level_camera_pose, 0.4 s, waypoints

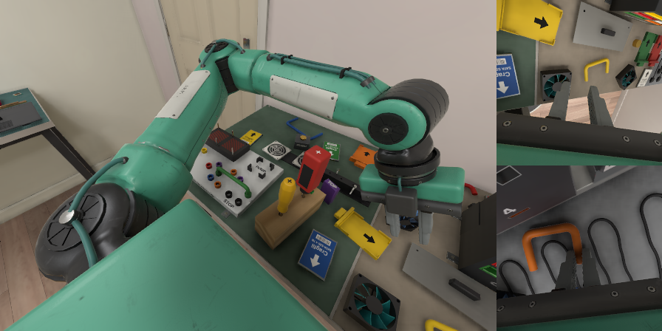R 953 459 -175, 21 97 14, 56 0 -83, 10. L 272 301 138, 38 86 -34, 65 -51 -57, 26. Base. Camera 475, 0 71 70, 100 0 0
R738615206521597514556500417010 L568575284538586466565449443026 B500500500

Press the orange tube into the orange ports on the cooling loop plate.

R738612206521597514556500417000 L568575284538586467566450444026 B500499500
